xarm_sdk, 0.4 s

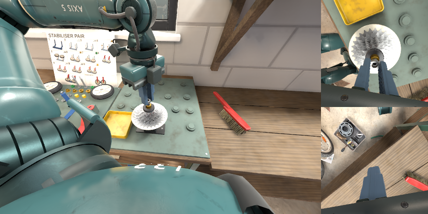R 361 -268 194, 0 0 -100, 0 100 0, 0. L 292 221 169, 0 0 -100, 99 -11 0, 16. Base. Head 33 45. Camera 97 45 392, 59 39 -71, 55 -84 0
right.set_servo_cartesian([360.7, -267.7, 194.4, 180.0, 0.0, -179.8])
right.set_gripper_position(0)
left.set_servo_cartesian([292.1, 221.0, 168.8, 179.9, -0.2, 83.7])
left.set_gripper_position(126)
base.move(0.0, 0.0, 0.0)
head.move(33.2, 45.0)

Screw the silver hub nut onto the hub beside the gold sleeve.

left.set_servo_cartesian([292.9, 221.6, 165.2, 179.9, -0.2, 83.7])
left.set_gripper_position(61)
base.move(-0.1, 0.0, 0.0)
head.move(33.1, 45.0)
